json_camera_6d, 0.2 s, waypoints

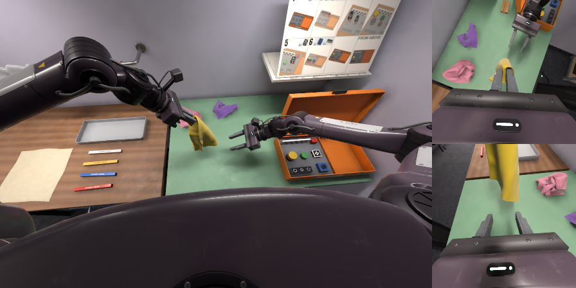R 76 -6 674, -83 29 47, -5 -89 45, 50. L -87 -89 505, 51 21 84, 38 82 -43, 8. Base. Head -6 62. Camera 710, 0 -47 -88
{"right": {"position": [0.076, -0.006, 0.674], "rotation": [-0.552, -0.349, -0.758, -0.052, -0.892, 0.449], "gripper": 0.050}, "left": {"position": [-0.087, -0.089, 0.505], "rotation": [0.771, -0.541, -0.336, 0.383, 0.815, -0.434], "gripper": 0.008}, "base": [0.000, 0.000, 0.000], "head": [-0.101, 1.079]}

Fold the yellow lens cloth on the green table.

{"right": {"position": [0.069, -0.005, 0.668], "rotation": [-0.446, -0.409, -0.796, 0.002, -0.890, 0.456], "gripper": 0.050}, "left": {"position": [-0.083, -0.099, 0.487], "rotation": [0.754, -0.523, -0.398, 0.342, 0.829, -0.441], "gripper": 0.004}, "base": [0.000, 0.000, 0.000], "head": [-0.101, 1.079]}
